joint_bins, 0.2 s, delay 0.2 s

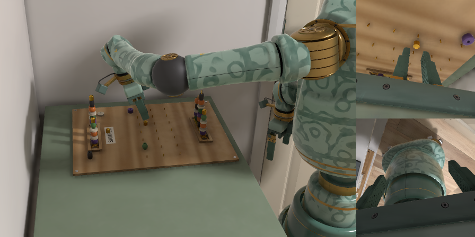R joints -7 4 -41 118 40 -130 86, 228 -60 715, 0 0 -100, 0 -100 0, 110. L joints 85 43 -87 71 135 -104 106, 527 273 889, -23 -25 -94, 73 -68 1, 21. Torso joints 312. Base. Camera -252 1215 1583, 49 -71 -50, -81 -59 3

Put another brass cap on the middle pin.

128 128 128 128 128 128 128 255 125 127 128 126 125 131 125 50 128 128 128 128
